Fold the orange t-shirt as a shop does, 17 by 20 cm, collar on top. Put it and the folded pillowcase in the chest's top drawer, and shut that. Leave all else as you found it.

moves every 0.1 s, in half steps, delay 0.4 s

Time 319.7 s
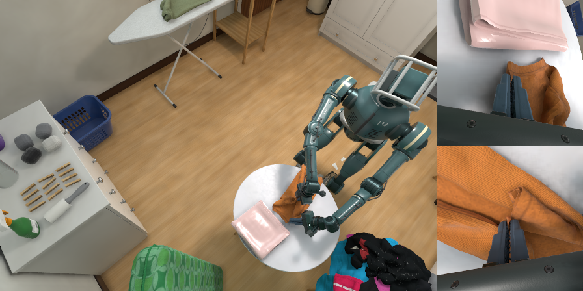C562 R624853349500600501510501401004e634786422 L608853318429567521476449582003e706810353

R500500500500500500514
hold
R500498500
hold
hold
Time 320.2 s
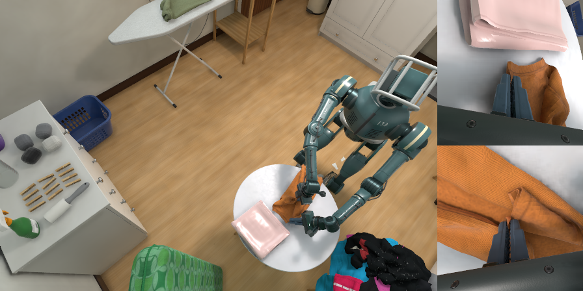C562 R624853349500600501510501400004e634786422 L608853318429567521476449582003e706810353

hold
hold
hold
hold
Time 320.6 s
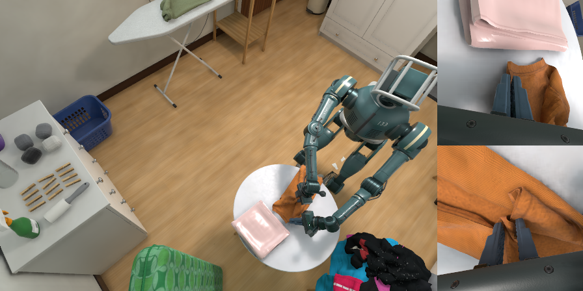C562 R624853349500600501510501400018e634786422 L608853318429567521476449582003e706810353

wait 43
R500484500e496482501
R500464500500498500505
R500444500500496500500
R501440504500492498505
R495450509502484498500
R494466513502474498503
R494474515501470496500
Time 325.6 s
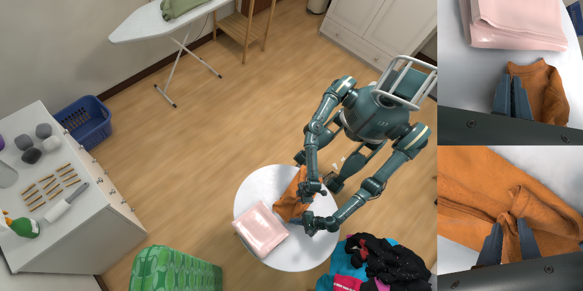C562 R624849349499600500510500400022e633783422 L608853318429567521476449582003e706810353

R492474515501468496504
R492476515503468495500
R495476517503468495504
R495474517501470496500
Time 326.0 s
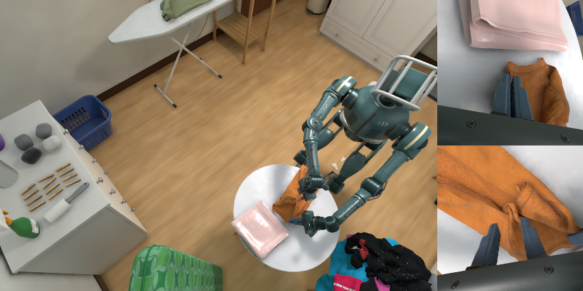C562 R623839351501600501524501403030e629777425 L608853318429567521476449582003e706810353

R494474515501470496504
R494476515503470495500
R492478515504470497500
R494480513502476498500
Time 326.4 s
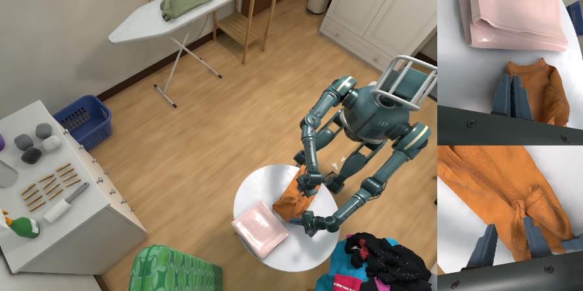C562 R622833354504600503546501411038e626775427 L608853318429567521476449582003e706810353

R497486509502482498500
R499492504
R498498502500496500500
hold
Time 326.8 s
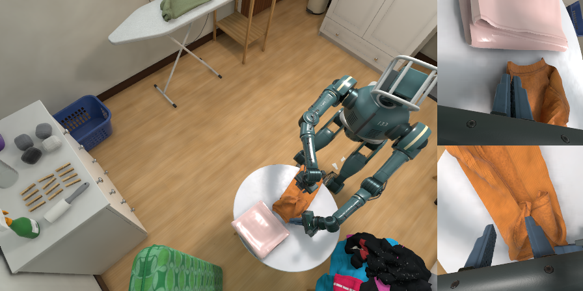C562 R620828357505600506564501424042e624773429 L608853318429567521476449582003e706810353

hold
R487508494496502501503e499498504
R472516488490502504500e495500505
R454524481485502507500
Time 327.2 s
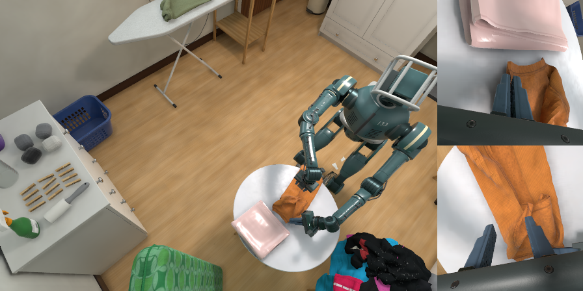C562 R620827358506600506569501428042e623772430 L608853318429567521476449582003e706810353

R446530476481502507500
R439534473479500507500
R437532474477500510503
R437532474477502510500
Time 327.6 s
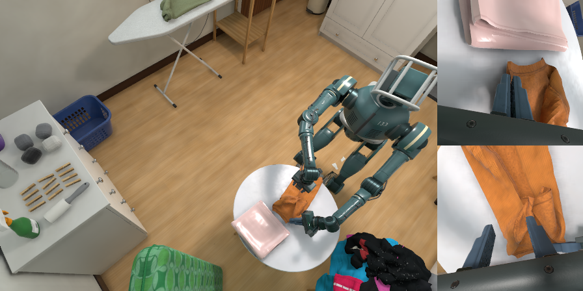C562 R616829357504600502569498427045e623772431 L608852318429567521476449582003e706810353

R439534475477502510500
R449544476479502509500
R462552478482502513500
R477560482486502512500
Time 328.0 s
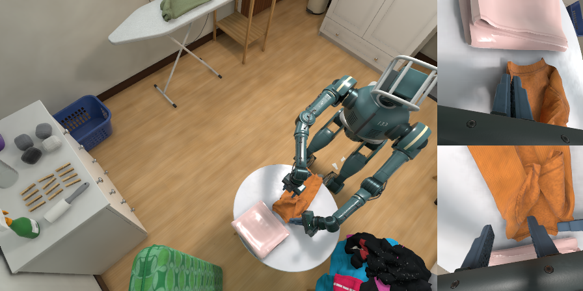C562 R603836351498599486569491428048e621776432 L608853318429567521476449582003e706810353

R486564488489502510500
R493556493
R497540496498500502500
R500520498
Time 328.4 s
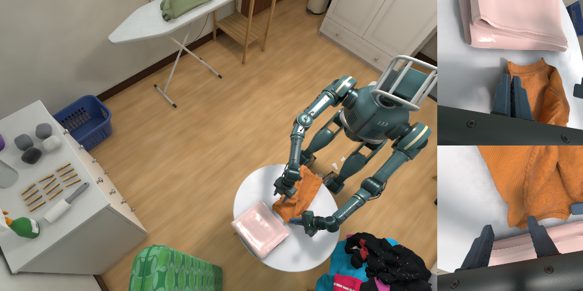C562 R594845346490596473568487428048e620783433 L608853318429567521476449582003e706810353

hold
hold
hold
R504502497502500502491
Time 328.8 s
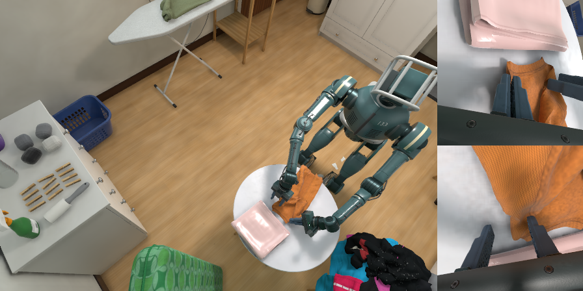C562 R592856345487594469568486428048e622789432 L608853318429567521476449582003e706810353

R505504495502500502482
R507504493
R505504493498500498483
R507506493495500495500e500498502
R507506495492500491490
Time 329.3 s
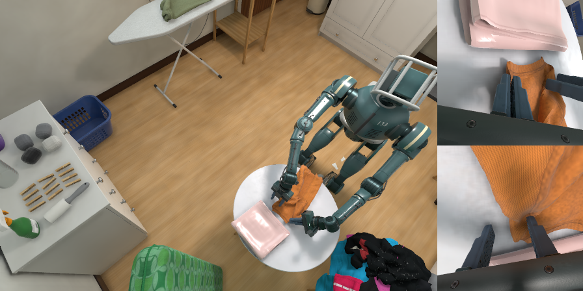C562 R592856345486594470568487428047e623790432 L608852318429567521476449582003e706810353

R507506495490500489500
R505506495488500488494
R509504492488500488494
R509504492490500489500
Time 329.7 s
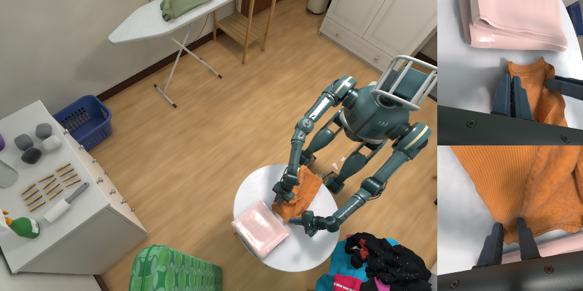C562 R594856343488594467568484429017e624790431 L608852318429567521476449582003e706810353

R507504495493500493500
R504504497
hold
hold
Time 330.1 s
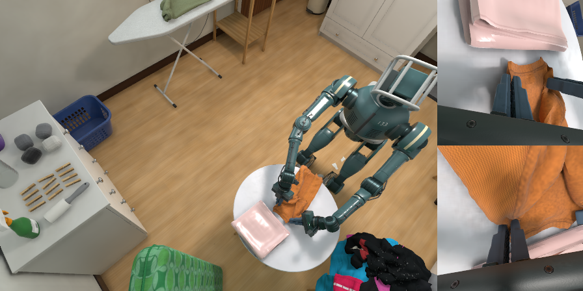C562 R595856341495591459566472430005e621791434 L608852318429567521476449582003e706810353

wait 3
R502494502498494500500 L500492500498504502500
R502484502494486501500 L502482502495510505500
R501468504490476500500 L503470504491518510500
R503458506488468500500 L505462505490522512500
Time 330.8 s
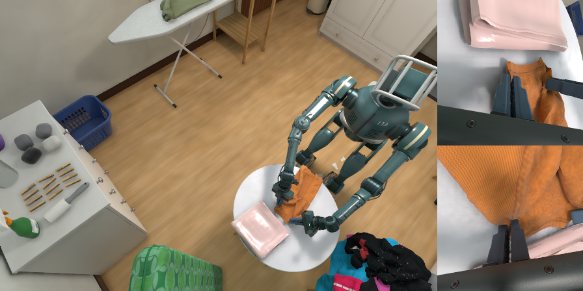C562 R596856341497590457566470431005e621791435 L608852318429567521476449582003e706810353

R503452508484466503500 L507458505486524512500
R506454509482468503500 L510460509486524514500
R508456511482468503500 L510462513486524514500
R510458513482468503500 L512462514488524514500
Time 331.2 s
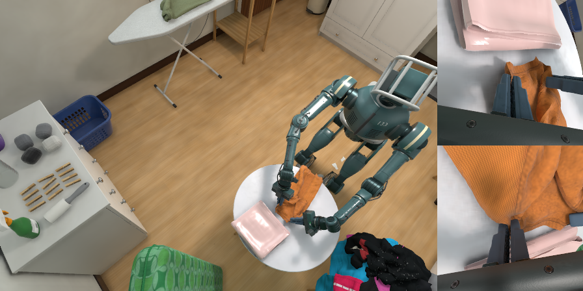C562 R596854341500589455571468437004e618791438 L608850319428566523482450585003e706810353

R510458515482468503500e480498538 L515462518488524516500
R511460518480468503500e478496538 L517464519486522516500
R513462520478470504500e480506540 L518466521486522516500
R516464522478472504500e482510541 L520468523486522516500
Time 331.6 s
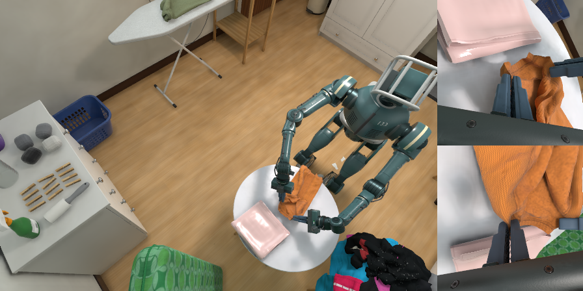C562 R597843343512583445585463463004e612790446 L610840320426560530504460591003e709811351

R518464523479472506500 L520466525487522518500
R518464523479472507500 L525470528485522519500
R521466527479472509500 L526468532483520517500
R523466531480472513500 L528470536483520517500e532526499
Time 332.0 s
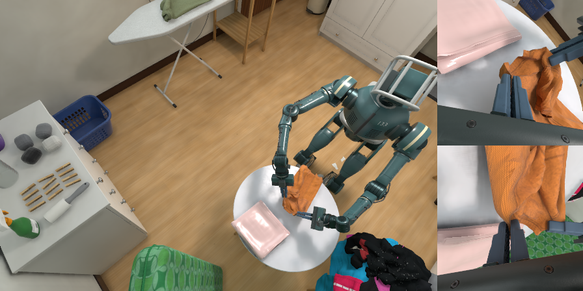C562 R600834347523575438592462488004e607790454 L613833325425555537523470593003e713815350

R526468534478472516500 L531472540481520517500
R528472534478474516500 L533476541481520519500
R528474536478474516500 L533476543481520519500
R528478536478476516500 L535480543481520519500
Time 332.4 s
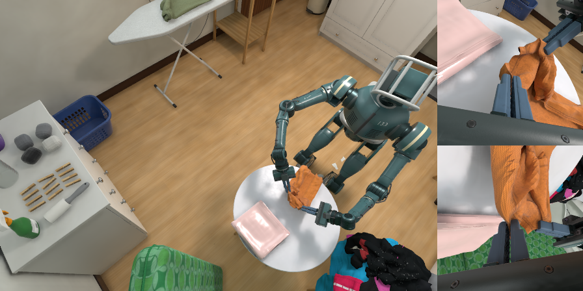C562 R604827352533566432594467513004e604792463 L619826331424550542540485590003e718820351

R528482538478476516500 L536484545481518519500
R531488540478476516500 L538488545481518519500
R531490540476476516500e500512547 L538490546479518520500
R531494540476478516500 L538494546479518520500
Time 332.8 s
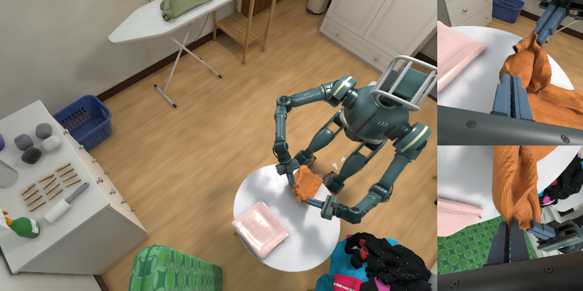C562 R609821358538560429592480533004e602794473 L625821338424546545552502585003e725826351

R531498540477478518500 L538498548479518520500
R533502541477478520500 L539502550479518520500
R533506541477480520500 L541504550479518520500
R531508542477480522500 L540506548477516520500
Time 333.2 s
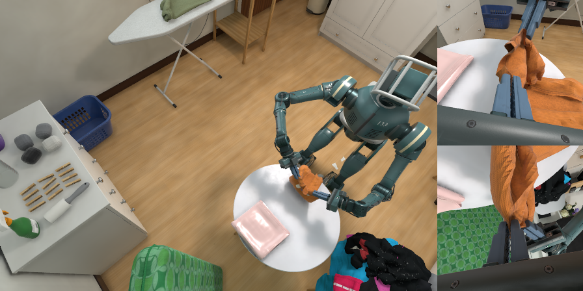C562 R616817368544552427585501552004e602797482 L634818349424542549562525575003e732832354

R531512540480482524500 L538510548477516520500
R531516540480482524500 L538516546477514520500
R531520540480482526500 L538520546475514518500
R530522538480482526500 L538522545475514518500
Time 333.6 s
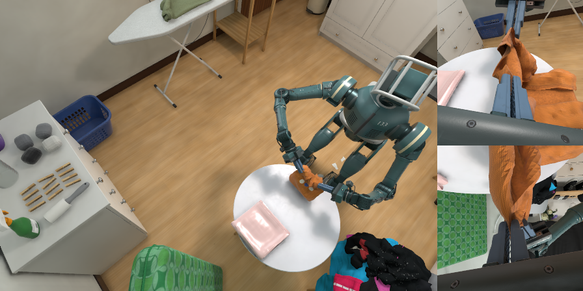C562 R622817375548546426576519562004e603801492 L641818358424539552565543563003e741838357

R528524536480482526500e510502539 L535524543475514518500
R526528534480484526500e512502537 L533528541475514518500
R524532533482484525500 L531532540475514520500
R523536531480482526500 L528534536475514520500
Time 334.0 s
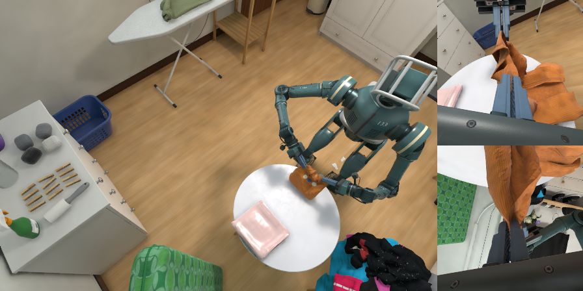C562 R629821385551543425560544566004e606804501 L650821369424537553562564545003e750843362

R523538529480482526500 L528536532475514518500
R521538527480484526500 L525538530473514519500
R518540523480484526500 L523542527473514519500e535508531
R513544518478484526500 L518544523475514518500
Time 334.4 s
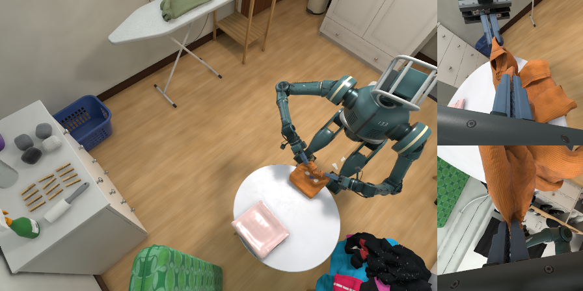C562 R634825391551542425545562565004e608805509 L657826377424536554557577528003e761846369

R511546516478484528500 L515544520475514518500
R510546515480484528500 L513546518475514520500
R508546511480484526500 L510548513475514520500
R505546507480486524500 L508546509475512518500
